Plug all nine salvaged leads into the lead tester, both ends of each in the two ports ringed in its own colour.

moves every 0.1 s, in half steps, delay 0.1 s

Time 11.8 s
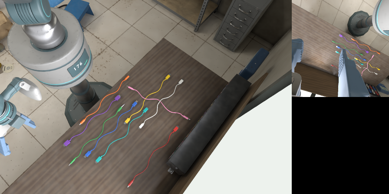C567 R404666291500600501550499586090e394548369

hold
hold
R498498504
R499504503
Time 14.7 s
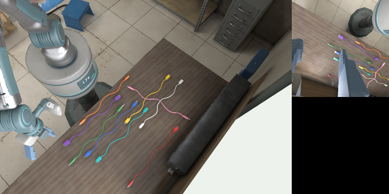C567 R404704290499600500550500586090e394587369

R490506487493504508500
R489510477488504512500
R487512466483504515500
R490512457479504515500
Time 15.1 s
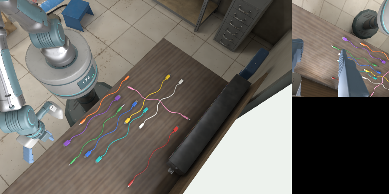C567 R402707285491599493552511585090e395587367

R496512448473504514500
R506512442468502513500
R520510435465500508500
R539508432463496502500
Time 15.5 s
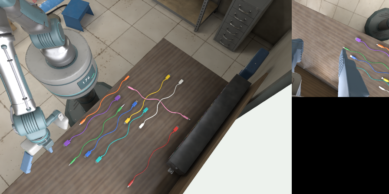C567 R403710272482594472552533579090e398589363

R560508435463490495500
R582510443465486489500
R604514456470482481500
R624518472476478474500
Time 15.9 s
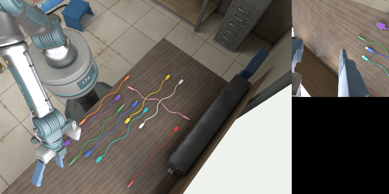C567 R420713259492586449548548573090e404592358

R637524495486474469500
R647532523495470465500
R647538551505468464500
R658534577513462464500
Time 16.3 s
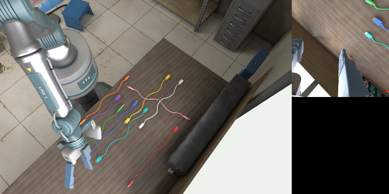C567 R450720262522582447543541581090e411596355

R681518605519446467500
R693504637526434471500
R680498663529430475500
R653494673529430480500
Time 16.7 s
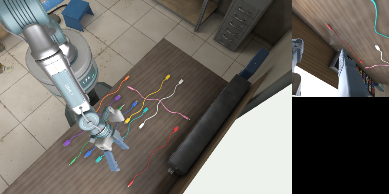C567 R489723288555580478511520598090e420598355

R618492674528436487500
R584494664527444493500
R556492646525450497500
R533494625523458500500
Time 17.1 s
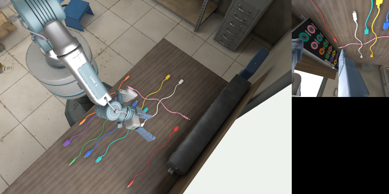C567 R509722322560578518470501595090e429600358

R519494599518468502500
R508496571514476503500
R502496544510484502500
R500496520
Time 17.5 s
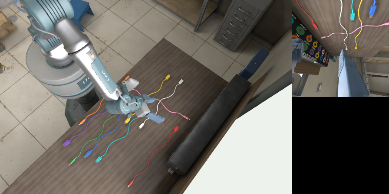C567 R512722338553576537454490588090e433601360

R499496506
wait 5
R498496504
hold
R498496504
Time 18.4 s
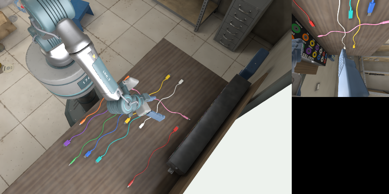C567 R512721338553576538453490588090e433601360

hold
hold
R512506492502500494460
R527518479507500488460
R544532464512498483460
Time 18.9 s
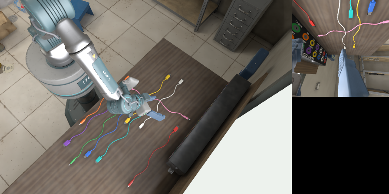C567 R514722337555574539453490588084e435605356

R556540455512498481460
R565546449510498481478
R568548446510498480500
R568550446509500484500
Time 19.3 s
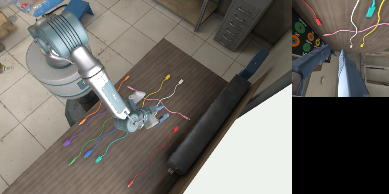C567 R527732327563562546449488585028e444623343

R565548449507500488500
R554544457506500490500
R541540467504500491500
R524532482502500494500
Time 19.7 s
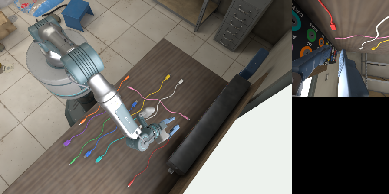C567 R539743316567554550447487584028e451642334

R511524494
R504512500
hold
hold
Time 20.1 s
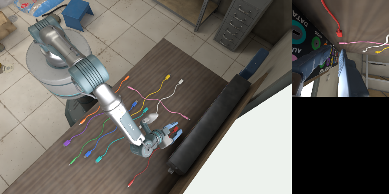C567 R542747314568553551447487584028e452647333

hold
R501516503501500496500
R502534505502500494500
R502544505502500494500
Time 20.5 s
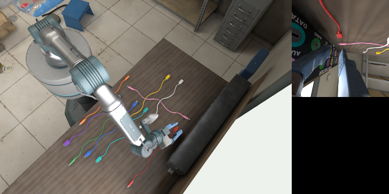C567 R542751314569551551447488584028e453651332

R502542505501498496500
R500538504
R499528502
R499514502502502501500
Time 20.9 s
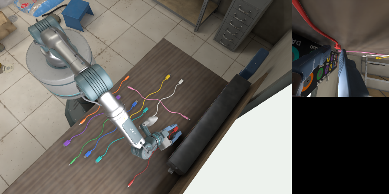C567 R543760314569549553446488583028e454658330

R499504502504502501497
R499506502503500503500
R499508502503500503500
R497508503503500503496
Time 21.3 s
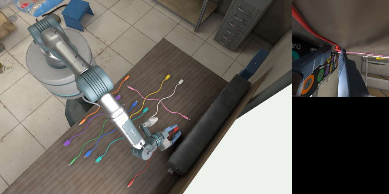C567 R543760314569549553446487583025e454660330

R495508507
R495508509503500503477
hold
hold
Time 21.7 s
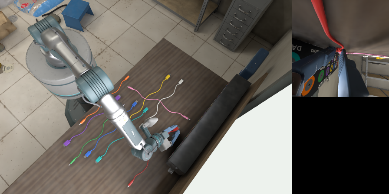C567 R543760314569548554446485583014e454661329

hold
hold
hold
R497484510499502502500
R501464515499504502500
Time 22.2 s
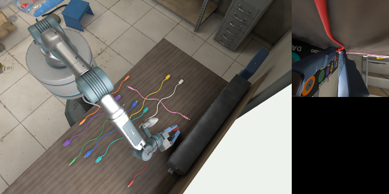C567 R543760314569548554446485583013e454659330

R519448527500516500500
R535452544500530500500
R550458563500544500500
R557466574500552500500
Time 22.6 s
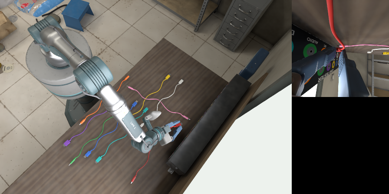C567 R548751321577548541461485591013e457643339

R559470580500556500500
R557472578500558500500
R555472576500554500500
R556470576500550498500
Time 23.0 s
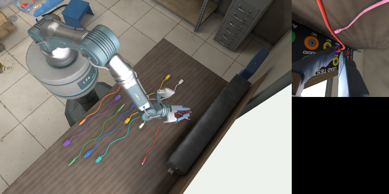C567 R561745337587549507501484599013e465630361

R556470576499546498500
R554470577499542498500
R552470574499536498500
R550470573500532500500
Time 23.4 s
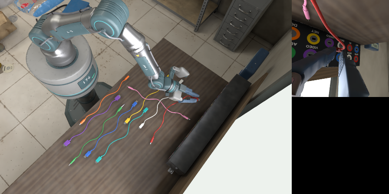C567 R573740354585548479532485594013e472626383

R548472572502528499500
R550472573502524499500
R548472573500520500500
R549472572499518499500
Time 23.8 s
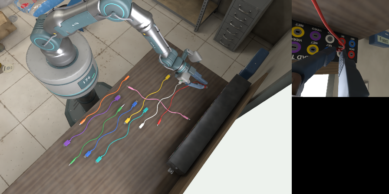C567 R585734370579549463549485586013e475628400

R549476568500518497500
R549482559501516499500
R550492534500512500500
R549506506500508500500
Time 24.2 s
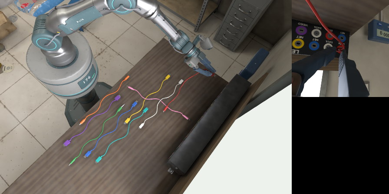C567 R596731384574548454559485579013e479635410

R545516482
R537516471
R529510472
R520502477
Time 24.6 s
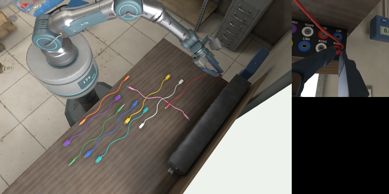C567 R606734380573548452561485578013e483645408

R510498487
hold
hold
hold
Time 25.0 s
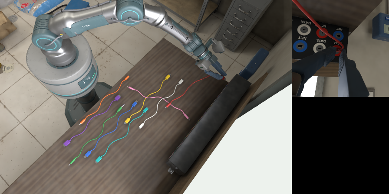C567 R608735378573548452561485578013e484646407

hold
hold
R494496498
R492496497
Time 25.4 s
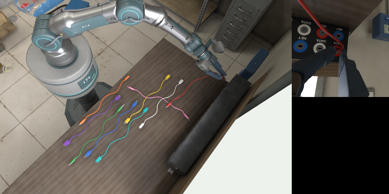C567 R608735378573548452561485578013e484646407

hold
hold
hold
hold
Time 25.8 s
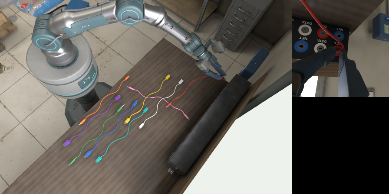C567 R608735378573548452561485578013e484646407

R506498492501500498500
R515498486501498498500
R519500484504496498500
R517498487502494497500
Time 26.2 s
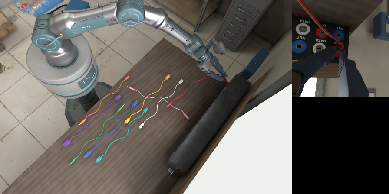C567 R611735376574548453560484578013e485648405

R509496491501496498500
hold
hold
hold
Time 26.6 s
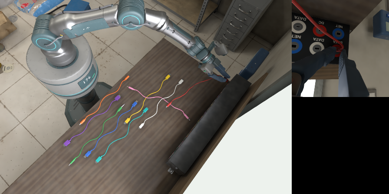C567 R613735375575548455558483579013e485649404

R497496498
R498498496
R499498494
R503496492
R504496491
